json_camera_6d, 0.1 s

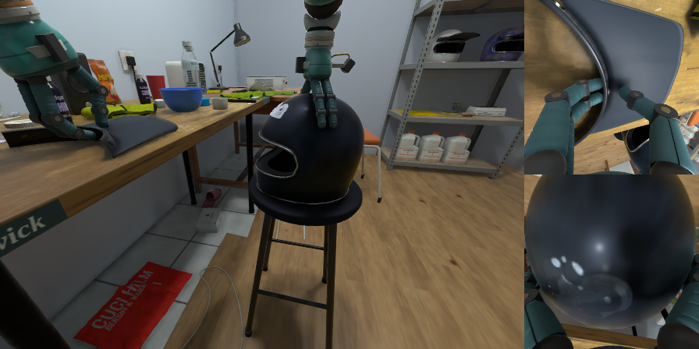R 120 -136 497, 0 89 45, 10 45 -89, 126, tips 0 -102 125, 12 103 128, -12 103 128. L -297 -85 352, 7 72 69, 22 -69 69, 21, tips 0 19 144, 12 -19 146, -12 -19 146. Camera 107, 0 -90 -44
{"right": {"position": [0.120, -0.136, 0.497], "rotation": [0.995, -0.045, 0.090, 0.101, 0.448, -0.888], "gripper": 0.126, "thumb": [0.000, -0.102, 0.125], "index": [0.012, 0.103, 0.128], "middle": [-0.012, 0.103, 0.128]}, "left": {"position": [-0.297, -0.085, 0.352], "rotation": [-0.972, -0.104, 0.211, 0.223, -0.688, 0.691], "gripper": 0.021, "thumb": [0.000, 0.019, 0.144], "index": [0.012, -0.019, 0.146], "middle": [-0.012, -0.019, 0.146]}}

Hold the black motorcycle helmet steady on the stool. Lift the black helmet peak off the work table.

{"right": {"position": [0.120, -0.132, 0.498], "rotation": [0.995, -0.044, 0.092, 0.102, 0.433, -0.895], "gripper": 0.126, "thumb": [0.000, -0.102, 0.125], "index": [0.012, 0.103, 0.128], "middle": [-0.012, 0.103, 0.128]}, "left": {"position": [-0.297, -0.084, 0.353], "rotation": [-0.972, -0.104, 0.211, 0.223, -0.687, 0.691], "gripper": 0.026, "thumb": [0.000, 0.023, 0.146], "index": [0.012, -0.021, 0.147], "middle": [-0.012, -0.021, 0.147]}}
